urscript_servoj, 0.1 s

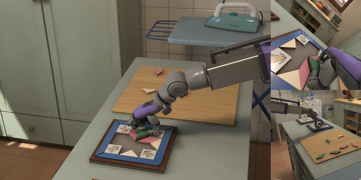R joints -18 73 138 -11 -36 19, 720 215 22, 0 1 -100, 99 12 0, 10, tips 18 26 104, 17 69 105, 7 33 73, -8 29 66, -17 31 58. Torso joints 706. Base. Camera 286 1260 814, 35 -80 -48, -92 -38 -4
servoj([-0.3176, 1.2685, 0.138, -0.1945, -0.6367, 0.3238])
rq_move(227)
set_thumb([0.018, 0.026, 0.104])
set_index([0.017, 0.069, 0.105])
set_middle([0.007, 0.033, 0.073])
set_ring([-0.008, 0.029, 0.066])
set_little([-0.017, 0.031, 0.058])
set_torso([0.706])
set_base([0.000, 0.000, 0.0000])

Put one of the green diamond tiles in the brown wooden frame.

servoj([-0.3143, 1.2622, 0.139, -0.1806, -0.6283, 0.3097])
rq_move(255)
set_thumb([0.018, 0.029, 0.102])
set_index([0.018, 0.064, 0.103])
set_middle([0.007, 0.033, 0.074])
set_ring([-0.008, 0.029, 0.065])
set_little([-0.017, 0.031, 0.059])
set_base([0.000, 0.000, -0.0001])
